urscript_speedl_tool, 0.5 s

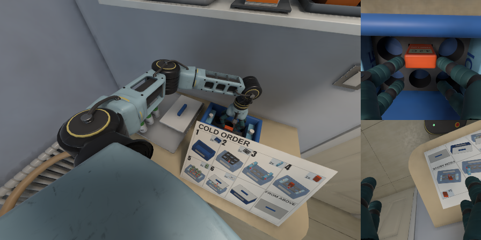R 395 234 -52, 0 100 0, -70 0 72, 112, tips 19 -66 131, 19 66 131, -19 66 131, -19 -66 131. L 251 502 351, 0 100 -2, -88 1 47, 40, tips 19 28 131, 19 -29 131, -19 -32 131, -19 31 131. Base. Head 46 53. Camera 622, 0 80 60, 100 0 0

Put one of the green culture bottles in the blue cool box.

speedl(in_tool([0.000, 0.000, 0.000, 0.00, 0.00, 0.00]), a=5) # right
rq_move(0) # right
set_thumb([0.000, 0.000, 0.000]) # right
set_index([0.000, 0.000, 0.000]) # right
set_middle([0.000, 0.000, 0.000]) # right
set_ring([0.000, 0.000, 0.000]) # right
speedl(in_tool([0.022, 0.160, -0.088, 0.00, 0.00, 0.00]), a=5) # left
rq_move(198) # left
set_thumb([0.000, -0.011, -0.004]) # left
set_index([0.000, 0.016, -0.004]) # left
set_middle([0.000, 0.023, -0.004]) # left
set_ring([0.000, -0.023, -0.003]) # left
set_base([0.000, 0.000, 0.000])
set_head([0.00, 0.00])
